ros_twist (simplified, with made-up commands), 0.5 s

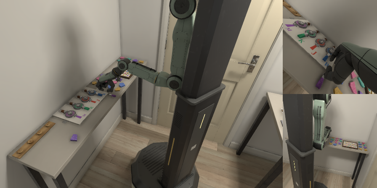R 437 276 36, 5 6 -100, 72 69 7, 10, tips 22 36 129, 24 77 130, 8 53 89, -13 48 80. Base. Camera -522 680 787, 64 -48 -60, -58 -81 3

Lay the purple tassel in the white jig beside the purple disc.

twist: {linear: {x: -0.009, y: -0.021, z: -0.005}, angular: {x: -0.04, y: -0.02, z: 0.99}}
gripper: {position: 0.009}
thumb: {thumb_x: 0.000, thumb_y: 0.000, thumb_z: 0.000}
index: {index_x: 0.000, index_y: 0.000, index_z: 0.000}
middle: {middle_x: 0.000, middle_y: 0.000, middle_z: 0.000}
ring: {ring_x: 0.000, ring_y: 0.000, ring_z: 0.000}
cmd_vel: {linear: {x: 0.000, y: 0.000}, angular: {z: 0.000}}
